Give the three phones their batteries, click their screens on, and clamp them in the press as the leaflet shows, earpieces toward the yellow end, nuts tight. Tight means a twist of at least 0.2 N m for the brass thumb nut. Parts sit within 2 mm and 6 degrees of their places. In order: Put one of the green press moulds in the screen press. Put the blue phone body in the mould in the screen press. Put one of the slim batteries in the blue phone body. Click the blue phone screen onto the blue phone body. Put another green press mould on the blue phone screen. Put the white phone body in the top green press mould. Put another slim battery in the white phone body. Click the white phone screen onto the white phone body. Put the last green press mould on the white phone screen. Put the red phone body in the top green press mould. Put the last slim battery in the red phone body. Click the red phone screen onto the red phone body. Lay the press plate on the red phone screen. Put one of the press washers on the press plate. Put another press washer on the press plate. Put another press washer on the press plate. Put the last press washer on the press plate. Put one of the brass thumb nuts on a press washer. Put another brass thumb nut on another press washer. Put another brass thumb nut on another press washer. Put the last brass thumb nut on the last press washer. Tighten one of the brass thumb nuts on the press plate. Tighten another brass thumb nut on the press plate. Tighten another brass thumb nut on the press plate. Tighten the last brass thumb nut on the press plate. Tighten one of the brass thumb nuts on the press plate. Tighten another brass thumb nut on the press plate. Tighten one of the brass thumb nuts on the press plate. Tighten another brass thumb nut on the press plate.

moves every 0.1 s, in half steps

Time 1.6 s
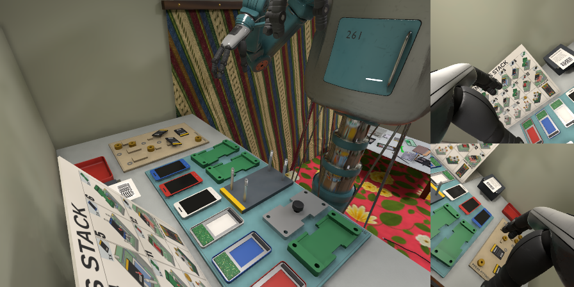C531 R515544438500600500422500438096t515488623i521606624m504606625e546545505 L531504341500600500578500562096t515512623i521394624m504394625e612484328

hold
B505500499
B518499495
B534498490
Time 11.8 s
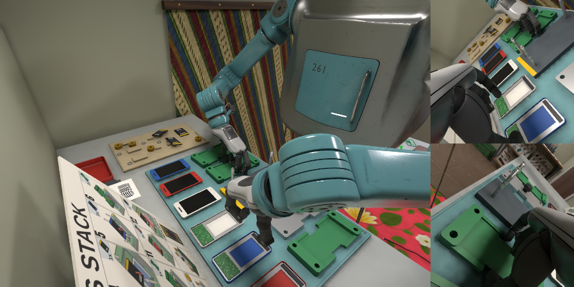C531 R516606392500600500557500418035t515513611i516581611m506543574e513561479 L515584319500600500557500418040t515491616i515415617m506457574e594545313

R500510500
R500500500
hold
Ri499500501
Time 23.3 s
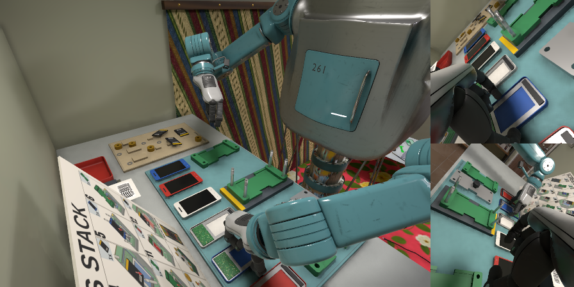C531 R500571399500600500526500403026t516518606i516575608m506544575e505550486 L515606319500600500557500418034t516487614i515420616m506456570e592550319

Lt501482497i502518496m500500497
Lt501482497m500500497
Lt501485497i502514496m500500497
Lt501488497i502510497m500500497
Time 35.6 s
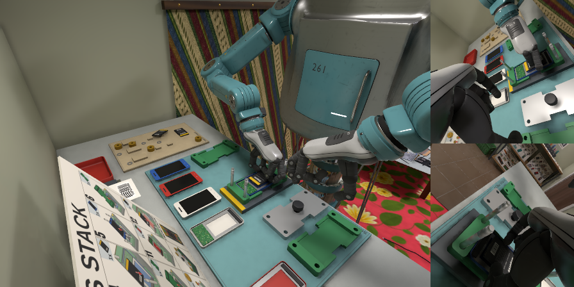C531 R534599371492600496559501419020t517523607i517571608m506544563e502551460 L548571329500600500582500442040t515491616i515416617m506457574e631552307

R500502500497500500500
hold
R500504500
R500506500t500503499i501496498m500501499
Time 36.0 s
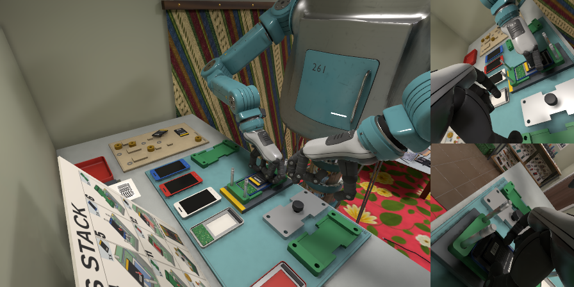C531 R534600371492600494559500419020t517523607i517571608m506544563e502552461 L548571329500600500582500442040t515491616i515416617m506457574e631552307

Rt500501500i500499500m500501500
R500502500t500499500i500501500m500499500
Ri500502500m500499501
Rt500498500
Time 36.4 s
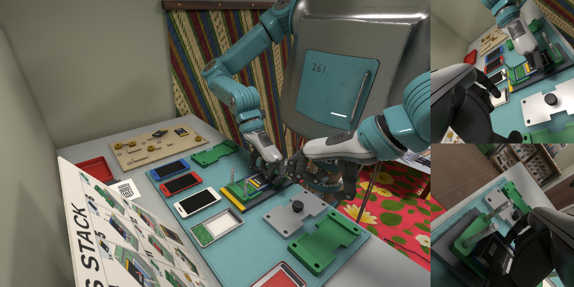C531 R534601371492600494559500419021t516522607i517572608m506544563e503552461 L548571329500600500582500442040t515491616i515416617m506457574e631552307

Ri500502500m500500504
Rt500497500i500502500m500500506
R500498500m500500506
R500496500m500500506e493492499
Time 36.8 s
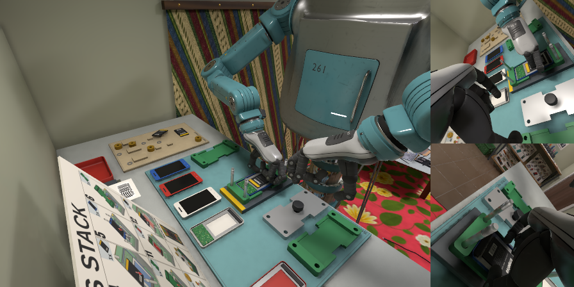C531 R534600371492600494559500419025t516519607i517574608m506544570e503552461 L548571329500600500582500442040t515491616i515416617m506457574e631552307

R500490500m500500505
R500486500
R500482500
R499482501
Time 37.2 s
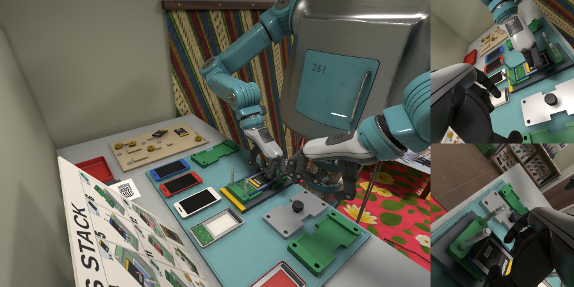C531 R535597371492600494559500419025t516519607i517574608m506544574e501550460 L548571329500600500582500442040t515491616i515416617m506457574e631552307

R499488499
R500494500
R500498500
hold
R500498500
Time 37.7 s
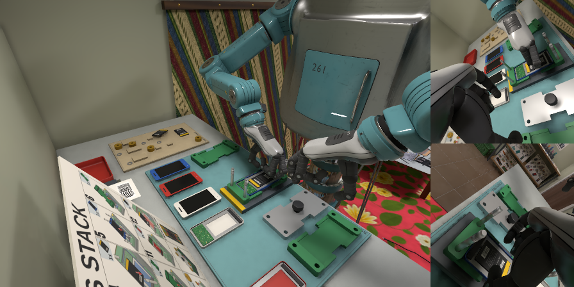C531 R534596371492600494559500419025t516519607i517574608m506544574e501550460 L548571329500600500582500442040t515491616i515416617m506457574e631552307

R500482500
R500460500
R500438500
R500424500
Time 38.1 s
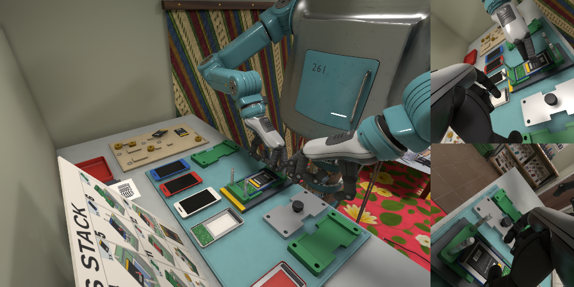C531 R534588371492599494559500419025t516519607i517574608m506544574e499547459 L548571329500600500582500442040t515491616i515416617m506457574e631552307

R500430500
R500448500
R501472499
hold
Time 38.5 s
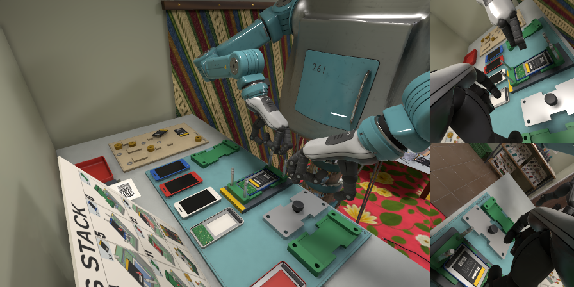C531 R534577371492599494559500419025t516519607i517574608m506544574e496542457 L548571329500600500582500442040t515491616i515416617m506457574e631552307

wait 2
R500500500t500500501i499502502m500500501
Rt501496508i499508510m499501512
Rt503486516i501519517m498511533
Rt498476515i502523514m498539547
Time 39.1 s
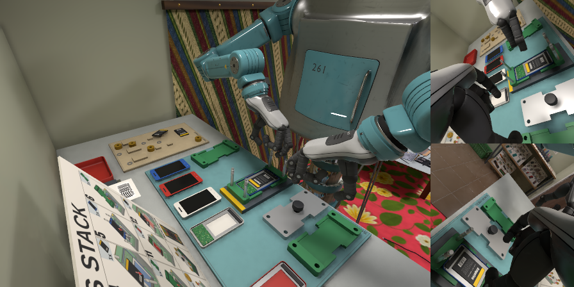C531 R534577371492600494559500419036t518514615i516584619m506544589e496542457 L548571329500600500582500442040t515491616i515416617m506457574e631552307

Rt498475508i504518506m499559537
Rt500484501i504508501m500551517
Rt499493499i503506499m500524502
Rt499497499m500510499
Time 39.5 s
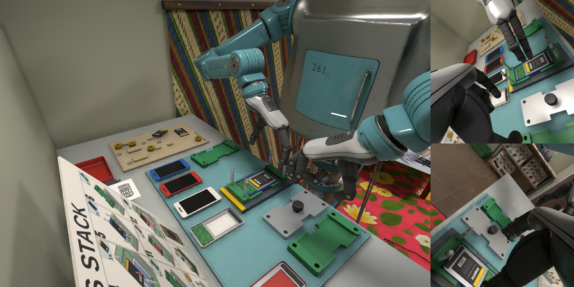C531 R534577371492600494559500419096t517490623i520604625m504602626e496542457 L548571329500600500582500442040t515491616i515416617m506457574e631552307

hold
hold
R479496505t500509501i500496501m500494500
R458492510501500499500t500515501i500490501m500488500
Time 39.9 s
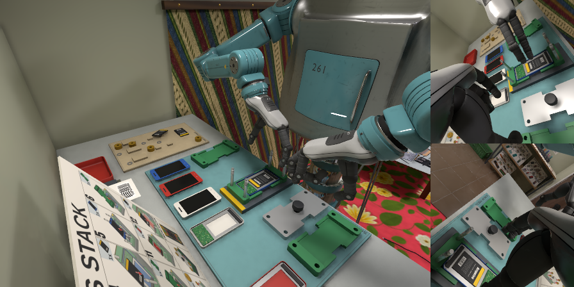C531 R533577372492600494559500419096t516490623i521605625m504605625e496542458 L549571329500600500582500442040t515491616i515416617m506457574e631552307

R430494517t500516501i500488501m500488500
R409498523503502497500t499513500i500491499m500488500
R397500528501502496500t499506500i500491499m500488500
R390500529501502496500t500504500i500501500m500499500
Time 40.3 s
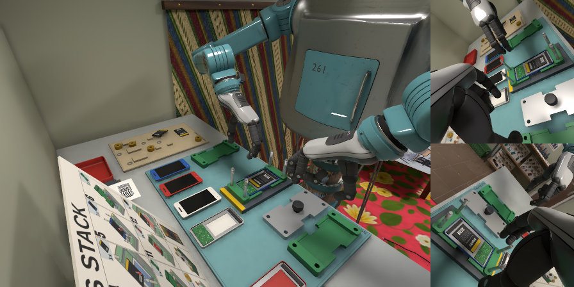C531 R515576376494600496558500419067t515507624i521590625m504589625e493538466 L548571329500600500582500442040t515491616i515416617m506457574e631552307

R387500529503500497500t500508500i500497500m500499500
R387500529503500497500t500502500i500497500m500498500
R390502529503500497500t500501500m500495500
R390506529503502497500i500495500m500496500
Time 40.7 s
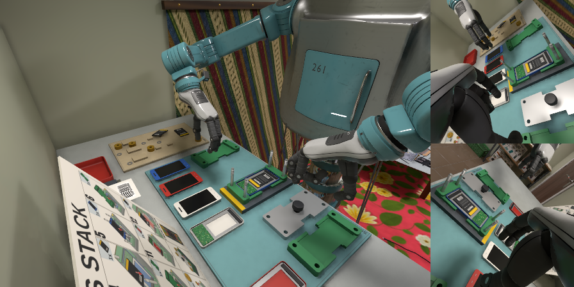C531 R491576382497600497558499419060t515511624i521587625m504586625e492534470 L548571329500600500582500442040t515491616i515416617m506457574e631552307

R394520528503502497500t500503500i500498500m500500499
R401540526503500497500t500499500i500498500m500499500
R423564519t500499500
R447578514503502500500
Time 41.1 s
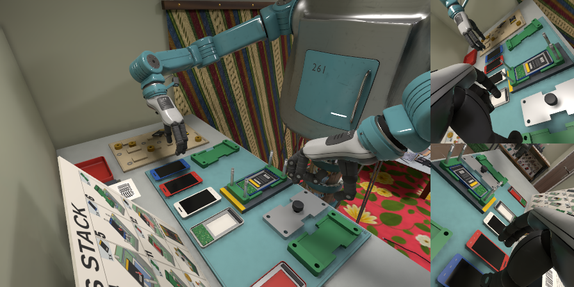C531 R471584387500600498558498418058t515511624i521584625m504584625e492534465 L548571329500600500582500442040t515491616i515416617m506457574e631552307

R472574507503502500500
R489556503
R497530500i501499500
R500512500
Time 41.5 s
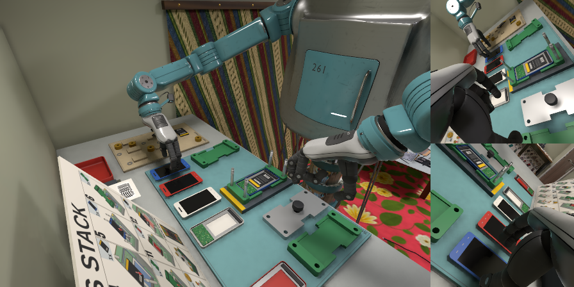C531 R467596388501600499557499418058t515511624i521584625m504584625e494538461 L548571329500600500582500442040t515491616i515416617m506457574e631552307

hold
hold
R500512500
R499524499
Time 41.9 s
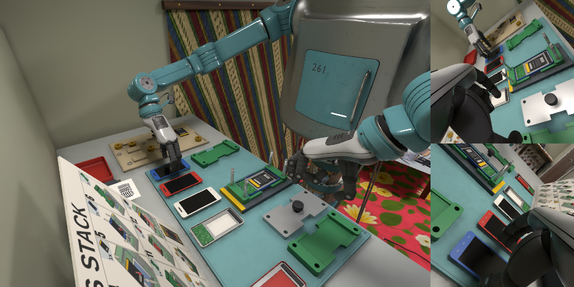C531 R467597388500600499557499418058t515511624i522583625m504584625e494539460 L548571329500600500582500442040t515491616i515416617m506457574e631552307

R499530499
R500528500
R501522501
R500514500
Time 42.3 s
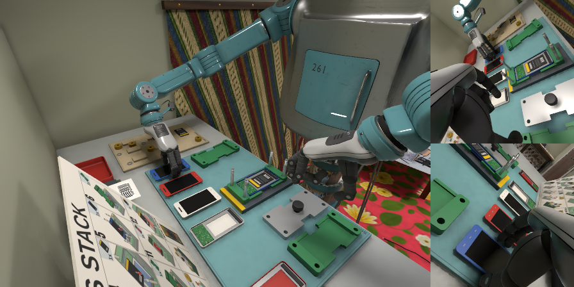C531 R467603388500600499557499418058t515511624i522583625m504584625e495541458 L548571329500600500582500442040t515491616i515416617m506457574e631552307

hold
hold
Rt500503500i500497500m500497500
Rt500505500i500495500m500495500
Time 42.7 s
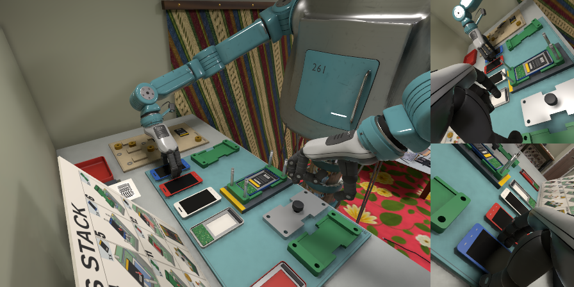C531 R467603388500600499557499418056t515511624i522582625m504582625e495541458 L548571329500600500582500442040t515491616i515416617m506457574e631552307

Rt500502500i500499500m500499500
Rt500506500i499497500m500499500
Rt500509500i499496500m500499500
hold
Rt500509499i500495499m500497499
Ri500494499
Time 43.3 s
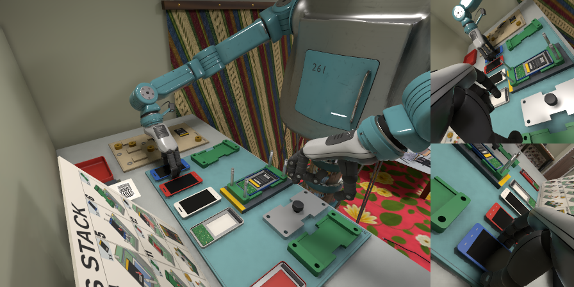C531 R467603388500600499557500418051t515514625i521580625m504581625e495541458 L548571329500600500582500442040t515491616i515416617m506457574e631552307

hold
hold
R500484500i500495500e493488507
R501462499
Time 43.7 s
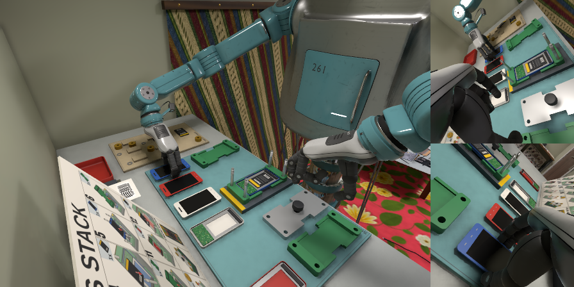C531 R467602388500600500557499418051t515514624i521579625m504580625e495540458 L548571329500600500582500442040t515491616i515416617m506457574e631552307

R507428498
R521406495
R549404485
R578418474
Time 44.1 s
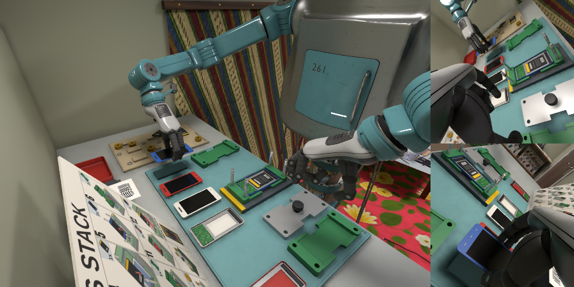C531 R472585386500600499557500418051t515514624i521579625m504580625e492535465 L548571329500600500582500442040t515491616i515416617m506457574e631552307

R603448467
R619476462e502502507
R624494462
R626498460
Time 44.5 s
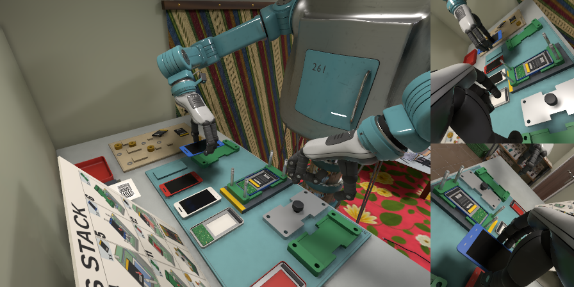C531 R496578379499600500557500418051t515514624i521579625m504580625e492535467 L548571329500600500582500442040t515491616i515416617m506457574e631551307

R626500460
R623502460
R616520462
R602540465
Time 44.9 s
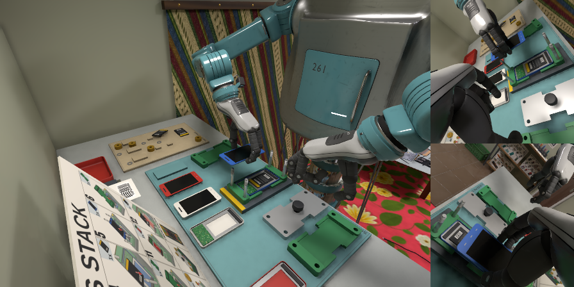C531 R522579371500600500557500418051t515514624i521579625m504580625e495540459 L548571329500600500582500442040t515491616i515416617m506457574e631551307

R564562480
R525576493
R503566500
R499542501
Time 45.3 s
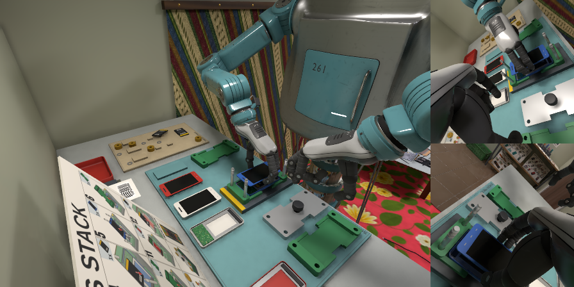C531 R531593369500600500557499418051t515514624i521579625m504580625e500547457 L548571329500600500582500442040t515491616i515416617m506457574e631551307

R500520500
hold
hold
hold
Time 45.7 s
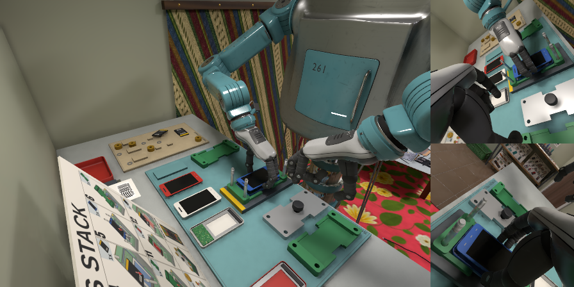C531 R531596368500600499557499418051t515514624i521579625m504580625e500548457 L548571329500600500582500442040t515491616i515416617m506457574e631551307

R497500500503500497500
R497502500504500496500
R499506499
R500508500t501506499i500496499m500498500
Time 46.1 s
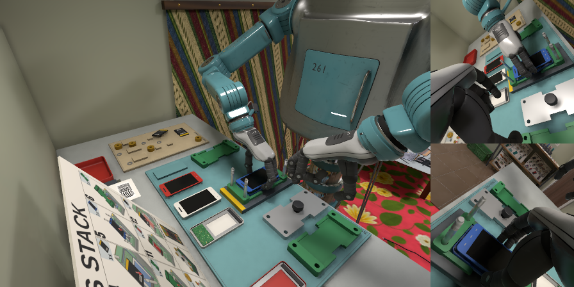C531 R530597368502600501557500418051t515514624i521579625m504580625e500548456 L548571329500600500582500442040t515491616i515416617m506457574e631551307

R501506501t500502500i500499500m500499500
Rt500499500i500501500m500501500
Rt500499500i500501500m500501500
Rt500498500i500502500m500502500
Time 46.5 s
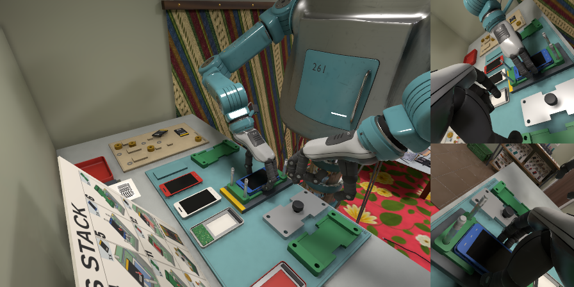C531 R530597369502600501557500418054t515512624i521581625m504581625e501549457 L548571329500600500582500442040t515491616i515416617m506457574e631551307

Rm500502500
hold
R500496500i500501500
R500490500t500503500i500497500m500497500
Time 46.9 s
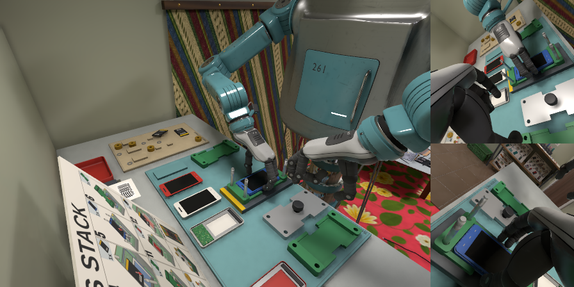C531 R530596369502600501557500418056t515511624i521582625m504583625e501549457 L548571329500600500582500442040t515491616i515416617m506457574e631551307

R500488500i500498500m500499500
R500490500t501507500i500496500m500498500
Rt500504500i500496500m500496500
R500498500t500504500i500495500m500490500
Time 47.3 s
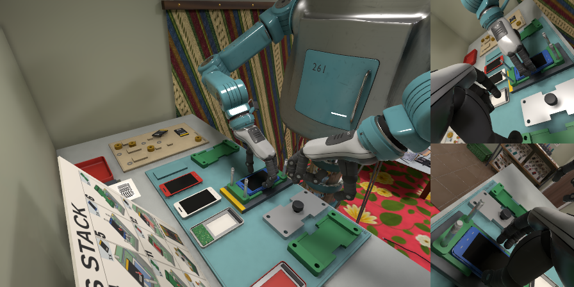C531 R530595369502600501557500418046t515517624i521578625m504579625e500548456 L548571329500600500582500442040t515491616i515416617m506457574e631551307

Rt500504500i500495500m500490500
Ri500495500m500495500
Rt500504500i500495500m500497500
Rt500504500
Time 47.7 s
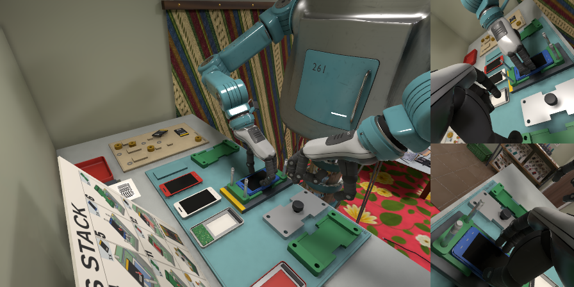C531 R530595369502600501557500418035t515521624i521571625m504571625e500548456 L548571329500600500582500442040t515491616i515416617m506457574e631551307

Rt500502500
hold
Rt500502500i500498500
Rt500501500i501500500
Ri500501500
Ri500501500
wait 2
R500504500499500501500
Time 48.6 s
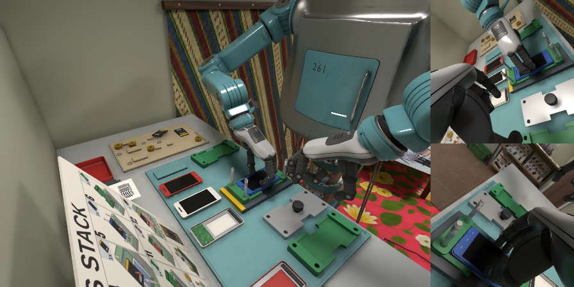C531 R530595369502600501557500418032t516523624i521570625m504570625e500548456 L548571329500600500582500442040t515491616i515416617m506457574e631551307

R501506501497500503500
R500504503499500504500
R499502501
hold
hold
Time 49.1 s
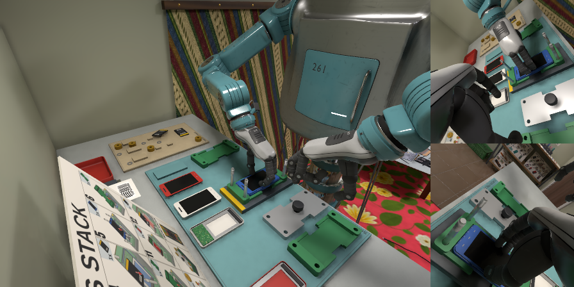C531 R530596369500600500557500418032t516523624i521570625m504570625e500548457 L548571329500600500582500442040t515491616i515416617m506457574e631551307

hold
R501506499
R501512499
R500516500
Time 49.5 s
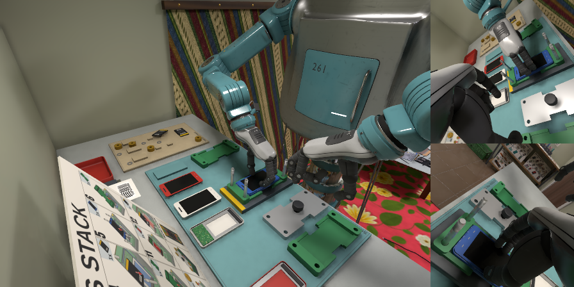C531 R531596369500600500557500418032t516522624i521569625m504570625e500548457 L549571329500600500582500442040t515491616i515416617m506457574e631551307

R499520501t499501500
hold
R499520501i500502501
R499522501t499502500
hold
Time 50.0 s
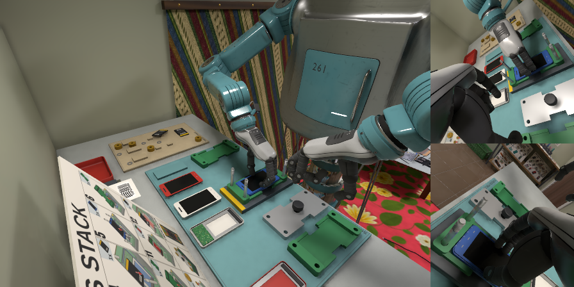C531 R531596368500600500557500418032t516522625i521569625m504570625e501549456 L549571330500600500582500442040t515491616i515416617m506457574e631551307

Ri500503501
Rt499503500i500504501
hold
Rt499504500
R499518504t499502500i500507501m500503500
R499502504
R499478501t499501500i500507501
R500442500t499499500i500506501
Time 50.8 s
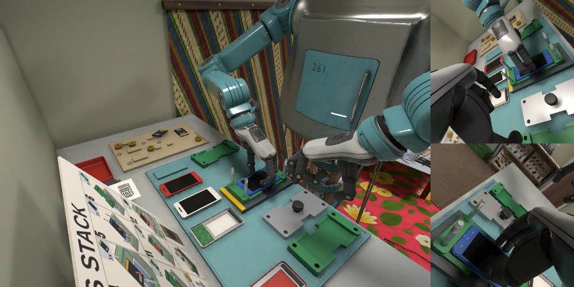C531 R530593369500600500557500418035t515524624i521575626m504573625e500548457 L548571329500600500582500442040t515491616i515416617m506457574e631552307

R500416500t500498500i500500499
R500424500i500497499
R500444500
R500470500i500498500
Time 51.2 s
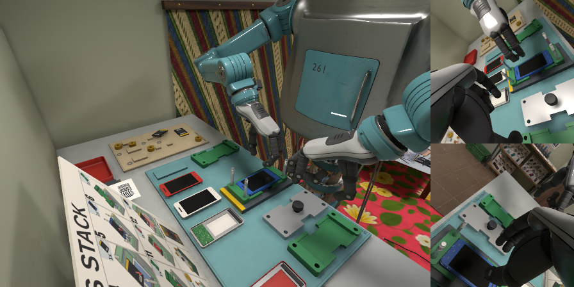C531 R530578369500600500557500418036t515522624i521573625m504573625e496542455 L548571329500600500582500442040t515491616i515416617m506457574e631551307

hold
R500500500
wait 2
R500500500t500496501i499505501m500496498
Rt500486502i498516502m500483488
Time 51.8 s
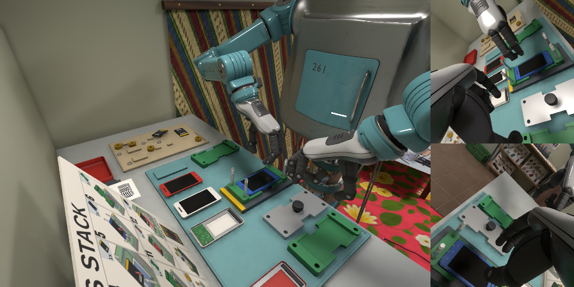C531 R530578369500600500557500418038t514520625i521575626m504570624e496542455 L548571329500600500582500442040t515491616i515416617m506457574e631551307

Rt501475500i496526500m501472467
Rt501474498i495525497m502477459
Rt500479497i496517496m502489465
Rt500488498m501497485
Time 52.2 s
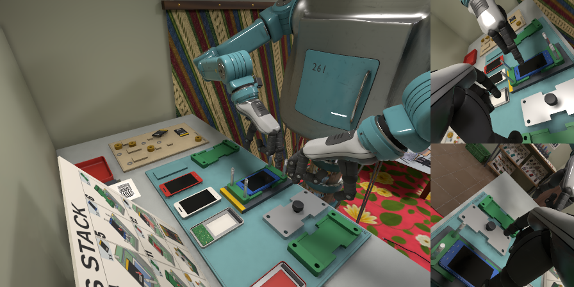C531 R530578369500600500557500418068t515491624i515604624m506543579e496542455 L548571329500600500582500442040t515491616i515416617m506457574e631551307

Rm500499494
Ri500501500m500500496
hold
Rt500503501i500498501m500501498
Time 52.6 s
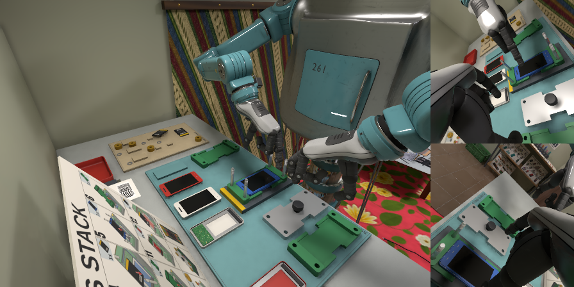C531 R530578369500600500557500418071t515488623i515606624m506543574e496542455 L548571329500600500582500442040t515491616i515416617m506457574e631551307

R492498512t500510501i500487502
R480494531500498500500t500515501i500489502
R463494558500496500500t500512499i500489500
R446498583499496499500t500509494i500490492
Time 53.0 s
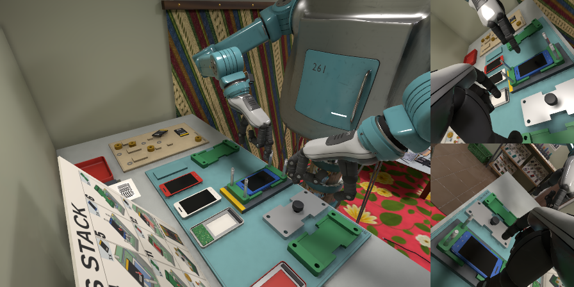C531 R525577377500600500558500419049t515503624i515591625m506544574e495540462 L548571329500600500582500442040t515491616i515416617m506457574e631551307

R435500601500494500500t500509489i500489488
R430500607500494500500t500504493i500495492
R431512605501494499500t500503494i500497493
R434528602501494499500t500502499i500499500
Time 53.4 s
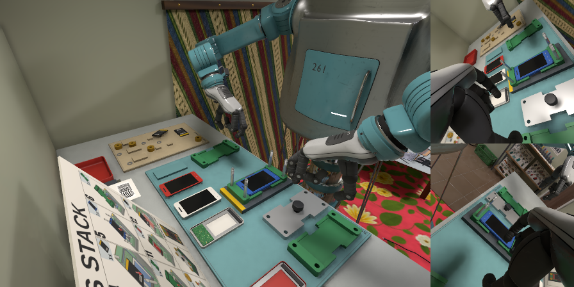C531 R510579399500600499562499421037t516510615i515582614m506544574e495535485 L548571329500600500582500442040t515491616i515416617m506457574e631551307

R445556585501494499500t500506498i501496499m500500498
R459584560501494501500t500502499i500499500m500499500
R478592534501494501500t500503499i500497499m500500499
R491576516t500503499i500497499m500500497e507518498
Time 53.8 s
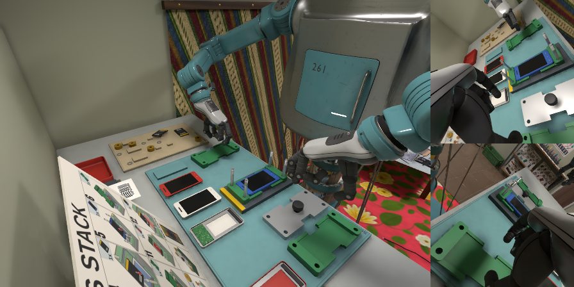C531 R502595411501600500565499424032t516514613i515579614m506543573e500536495 L548571329500600500582500442040t515491616i515416617m506457574e631551307

R499548504m500500497
Ri500498499m500500497
R501504499t500497500i500503500m500500503
Rt500496498i500504499m500500504
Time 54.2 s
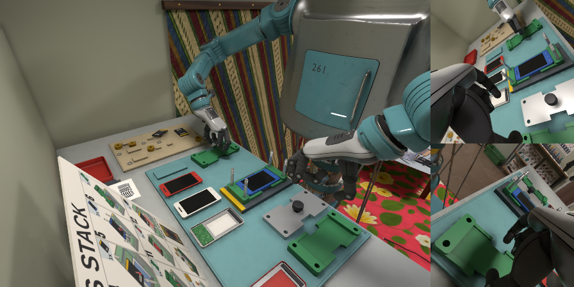C531 R502599411500600500565500424031t515515613i516578613m506543572e500537495 L548571329500600500582500442040t515491616i515416617m506457574e631552307

hold
R499508499
R499520499
R500528500
